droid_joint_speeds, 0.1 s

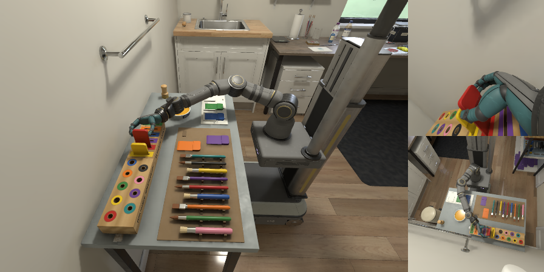R joints 24 73 70 62 35 20 -17, 686 257 114, 0 100 -10, 100 0 1, 51, tips 13 8 105, 20 72 105, 5 72 105. Torso joints 327. Base. Camera 444 789 577, 1 -75 -66, -100 -2 1

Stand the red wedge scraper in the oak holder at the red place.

[0.07, 0.19, 0.10, 0.11, -0.02, -0.07, -0.21, 0.55, 0.000, 0.000, 0.000, 0.000, 0.000, 0.000, 0.000, 0.000, 0.000, 0.000, 0.000, 0.000, 0.00]
